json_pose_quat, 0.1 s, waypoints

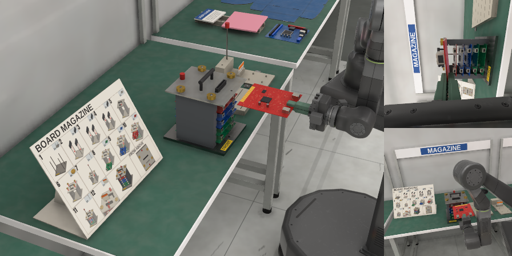R 137 375 983, 98 21 -1, 1 -7 -100, 1. Base. Camera -606 1736 1906, 54 -63 -55, -76 -65 0
{"arm": {"position": [0.137, 0.375, 0.983], "rotation": [0.531, -0.568, 0.426, -0.463], "gripper": 0.001}, "base": [0.000, 0.000, 0.000]}

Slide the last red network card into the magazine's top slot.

{"arm": {"position": [0.168, 0.395, 0.979], "rotation": [0.570, -0.574, 0.415, -0.416], "gripper": 0.000}}
